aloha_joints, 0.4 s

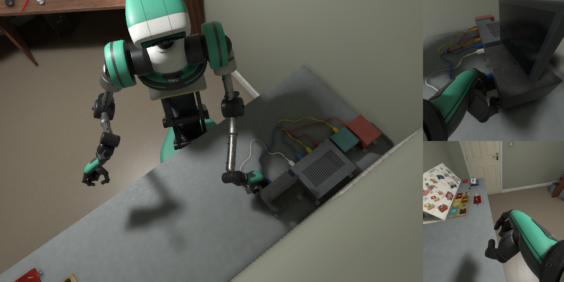R joints 5 32 4 129 -9 -102 105, 452 -407 243, 65 -2 -76, -5 -100 -1, 14, tips 18 27 106, 17 68 108, 6 43 74, -10 40 66, -21 39 60. L joints 38 6 -25 56 -26 -96 142, 572 293 18, 43 22 -87, 46 -89 1, 5, tips 13 -32 107, 18 -61 109, 7 -45 63, -10 -43 56, -22 -42 51. Torso joints 368. Base. Camera 869 69 1465, -38 3 -92, 20 98 -6
[0.655, 0.101, -0.432, 0.970, -0.449, -1.680, 2.487, 0.06, 0.013, -0.032, 0.107, 0.018, -0.061, 0.109, 0.007, -0.045, 0.063, -0.010, -0.043, 0.056, -0.022, -0.042, 0.051, 0.090, 0.555, 0.071, 2.257, -0.160, -1.772, 1.835, 0.14, 0.018, 0.027, 0.106, 0.017, 0.068, 0.108, 0.006, 0.043, 0.074, -0.010, 0.040, 0.066, -0.021, 0.039, 0.060, 0.368, 0.000, 0.000, 0.000]

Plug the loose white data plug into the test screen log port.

[0.635, 0.111, -0.439, 1.010, -0.447, -1.690, 2.487, 0.00, 0.020, -0.057, 0.090, 0.024, -0.035, 0.090, 0.007, -0.045, 0.063, -0.010, -0.043, 0.056, -0.021, -0.041, 0.051, 0.088, 0.555, 0.071, 2.257, -0.161, -1.770, 1.836, 0.15, 0.018, 0.027, 0.106, 0.017, 0.068, 0.108, 0.006, 0.043, 0.074, -0.010, 0.041, 0.065, -0.021, 0.039, 0.059, 0.368, 0.000, 0.000, 0.000]
